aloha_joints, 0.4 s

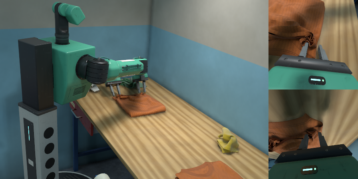R joints 82 -1 -102 40 83 -97 -24, 723 -76 846, -14 -37 -92, 92 -39 2, 36. L joints 52 29 -64 91 97 -74 -66, 542 15 844, -29 -64 -71, -91 41 0, 36. Torso joints 629. Base. Camera -991 -1295 1696, 74 56 -37, 62 -78 6
[0.904, 0.509, -1.111, 1.581, 1.695, -1.296, -1.151, 0.33, 1.428, -0.014, -1.775, 0.706, 1.446, -1.685, -0.422, 0.32, 0.629, 0.000, 0.000, 0.000]

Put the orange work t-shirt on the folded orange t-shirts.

[1.006, 0.531, -1.172, 1.645, 1.615, -1.349, -1.033, 0.36, 1.453, 0.064, -1.703, 0.825, 1.473, -1.618, -0.389, 0.35, 0.629, 0.000, 0.000, 0.000]
